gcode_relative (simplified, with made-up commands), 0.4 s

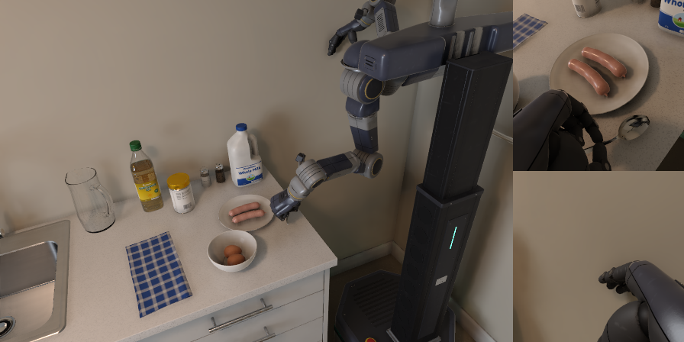R 422 58 417, 2 6 -100, 89 46 5, 96, tips 15 -12 123, 21 106 124, 4 106 125, -13 107 122, -28 104 102. L 92 466 44, 21 -29 -93, -42 -89 18, 0, tips 18 -36 107, 19 -51 107, 7 -45 63, -10 -42 56, -22 -41 51. Camera -809 856 877, 79 -26 -55, -36 -93 -8

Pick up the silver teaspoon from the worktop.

T2 G91 G1 X-1.2 Y-7.4 Z-24.6 A0.0 B0.0 C0.0 S0.5
